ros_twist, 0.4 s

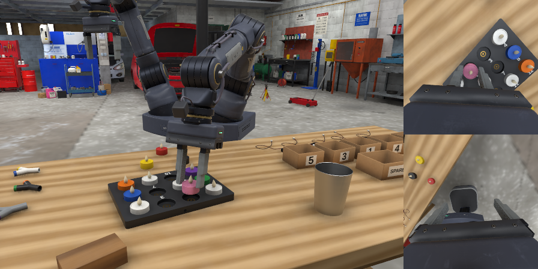R 422 -150 301, 0 0 -100, 0 -100 0, 110. L 693 319 56, 24 0 -97, 0 -100 0, 36. Camera 1188 585 318, -87 -42 -28, -43 90 0

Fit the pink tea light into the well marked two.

right_twist: {linear: {x: 0.000, y: 0.000, z: 0.000}, angular: {x: 0.00, y: 0.00, z: 0.00}}
right_gripper: {position: 0.110}
left_twist: {linear: {x: 0.000, y: 0.001, z: -0.040}, angular: {x: 0.00, y: 0.00, z: 0.00}}
left_gripper: {position: 0.026}
